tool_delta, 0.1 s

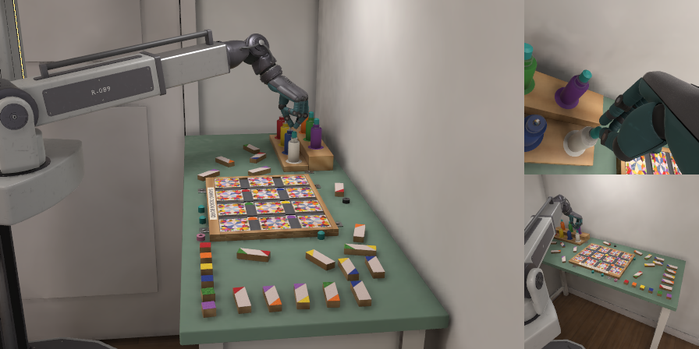R 89 428 1624, 0 100 0, 96 0 -27, 0, tips 15 41 121, 24 56 121, 6 56 122, -9 31 78, -18 32 70. Base. Camera 557, 0 34 94, 100 0 0

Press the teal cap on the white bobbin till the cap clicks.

R501500514500500500504t500498501i500503501m500500501r500500499l500500501 B500500500
